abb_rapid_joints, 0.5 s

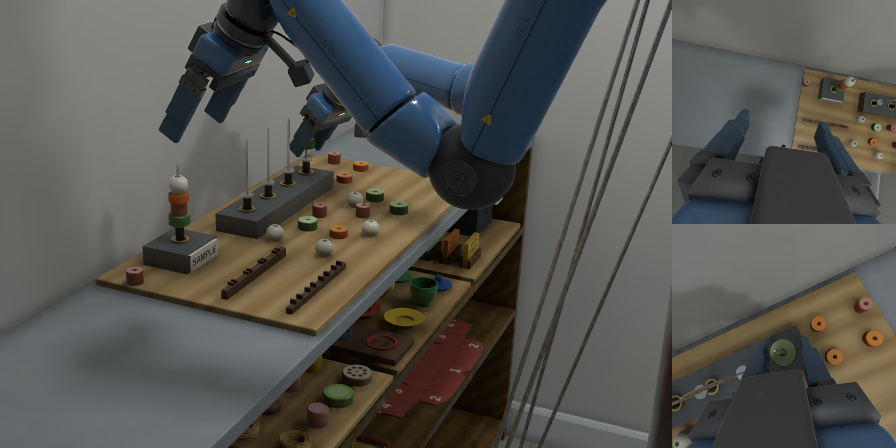R joints 30 10 85 1 -60 -3, 557 -482 101, 51 -27 -82, -46 -89 0, 46. L joints -12 13 122 0 -105 0, 549 118 308, 49 -10 -87, -21 -98 0, 94. Torso joints 803. Base. Camera 108 1289 651, 20 -91 -36, -97 -22 2
T_ROB_R: MoveAbsJ [29.6,9.8,84.8,1.4,-59.5,-2.9], vmax, fine, tool0;
T_ROB_R: g_MoveTo 45.8;
T_ROB_L: MoveAbsJ [-11.9,13.0,122.3,-0.1,-105.3,-0.2], vmax, fine, tool0;
T_ROB_L: g_MoveTo 94.0;
Set_torso [802.6];
Set_base [0.0,0.0,0.0];

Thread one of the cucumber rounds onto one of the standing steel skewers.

T_ROB_R: MoveAbsJ [29.6,9.8,87.9,1.4,-62.6,-2.8], vmax, fine, tool0;
T_ROB_R: g_MoveTo 27.8;
